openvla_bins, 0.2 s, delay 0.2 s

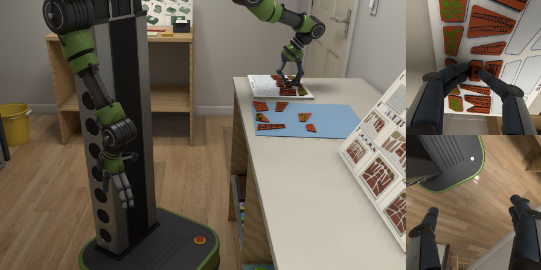R -271 191 1206, 4 95 30, 64 21 -74, 126, tips 0 -75 146, 12 74 147, -12 74 147. L 366 -230 1635, -1 90 43, -100 -1 0, 18, tips 0 17 145, 12 -18 147, -12 -19 147. Base. Camera 1347, 1 -90 -43

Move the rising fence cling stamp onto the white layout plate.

128 128 128 128 128 128 255 128 128 128 128 128 128 128 128 128 122 124 107 140 150 115 46 128 126 127 128 128 128 128 128 128 128 128 128
